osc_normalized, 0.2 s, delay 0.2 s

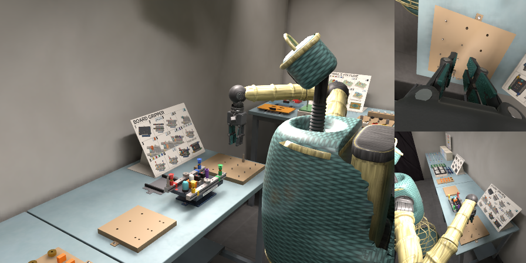R 544 -412 142, 0 2 -100, 100 -4 0, 25. Base. Camera -265 1153 783, 52 -79 -32, -83 -55 0

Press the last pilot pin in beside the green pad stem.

[-0.012, -0.194, -0.046, 0.000, 0.000, 0.000, 0.56, 0.000, 0.000, 0.000]
